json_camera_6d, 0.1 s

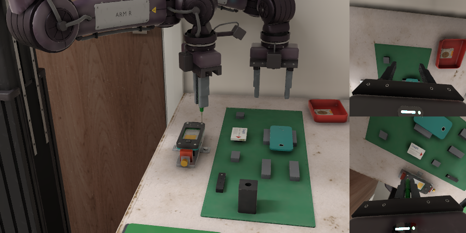R 59 -37 1011, 4 91 42, 35 38 -85, 13. L 240 -59 1120, 4 91 42, 98 5 -20, 62. Base. Camera 496, -4 -90 -42
{"right": {"position": [0.059, -0.037, 1.011], "rotation": [0.934, -0.184, 0.305, 0.354, 0.383, -0.853], "gripper": 0.013}, "left": {"position": [0.240, -0.059, 1.120], "rotation": [0.198, -0.418, 0.886, 0.979, 0.051, -0.195], "gripper": 0.062}, "base": [0.000, 0.000, 0.000]}

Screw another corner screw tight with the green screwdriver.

{"right": {"position": [0.060, -0.039, 1.010], "rotation": [0.795, -0.285, 0.535, 0.605, 0.316, -0.731], "gripper": 0.000}, "left": {"position": [0.240, -0.059, 1.120], "rotation": [0.198, -0.420, 0.886, 0.979, 0.051, -0.195], "gripper": 0.062}, "base": [0.000, 0.000, 0.000]}
